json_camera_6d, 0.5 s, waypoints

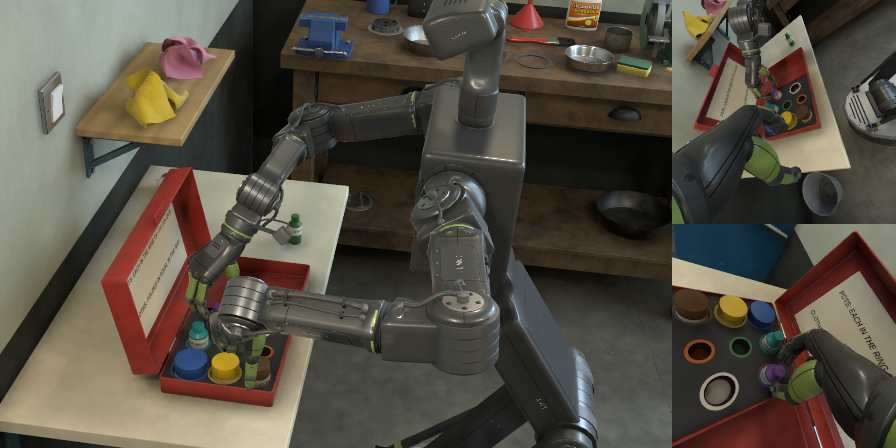R -223 151 1722, -6 84 54, -77 31 -57, 34, tips 15 22 124, 24 71 125, 6 71 125, -10 40 66, -21 39 60. L -138 218 1448, -6 85 53, 18 53 -83, 63, tips 15 -8 125, 24 -85 126, 7 -86 126, -10 -40 66, -22 -39 60. Base. Camera 1965, 5 -85 -53
{"right": {"position": [-0.223, 0.151, 1.722], "rotation": [0.641, 0.442, -0.627, -0.765, 0.308, -0.565], "gripper": 0.034, "thumb": [0.015, 0.022, 0.124], "index": [0.024, 0.071, 0.125], "middle": [0.006, 0.071, 0.125], "ring": [-0.010, 0.040, 0.066], "little": [-0.021, 0.039, 0.060]}, "left": {"position": [-0.138, 0.218, 1.448], "rotation": [0.981, -0.045, 0.186, 0.182, 0.531, -0.827], "gripper": 0.063, "thumb": [0.015, -0.008, 0.125], "index": [0.024, -0.085, 0.126], "middle": [0.007, -0.086, 0.126], "ring": [-0.010, -0.040, 0.066], "little": [-0.022, -0.039, 0.060]}, "base": [0.000, 0.000, 0.000]}

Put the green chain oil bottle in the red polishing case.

{"right": {"position": [-0.217, 0.129, 1.719], "rotation": [0.628, 0.447, -0.637, -0.777, 0.302, -0.553], "gripper": 0.036, "thumb": [0.015, 0.021, 0.124], "index": [0.024, 0.072, 0.126], "middle": [0.006, 0.072, 0.125], "ring": [-0.010, 0.040, 0.066], "little": [-0.021, 0.039, 0.060]}, "left": {"position": [-0.138, 0.218, 1.448], "rotation": [0.981, -0.044, 0.187, 0.182, 0.531, -0.828], "gripper": 0.063, "thumb": [0.015, -0.007, 0.125], "index": [0.024, -0.085, 0.126], "middle": [0.007, -0.086, 0.126], "ring": [-0.010, -0.040, 0.066], "little": [-0.021, -0.039, 0.060]}, "base": [0.000, 0.000, 0.000]}
